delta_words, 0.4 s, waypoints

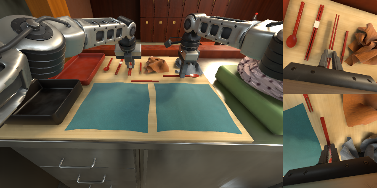R 190 288 487, 0 100 0, 3 0 100, 10. L -56 279 561, 1 91 43, 100 0 -1, 15. Base. Head 0 40. Camera 314, 0 64 77, 100 0 0

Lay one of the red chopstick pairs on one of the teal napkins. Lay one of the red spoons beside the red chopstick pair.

R left 6 up 23 near 9 close 2 L left 9 up 28 near 33 cw 7 close 5 B500500500
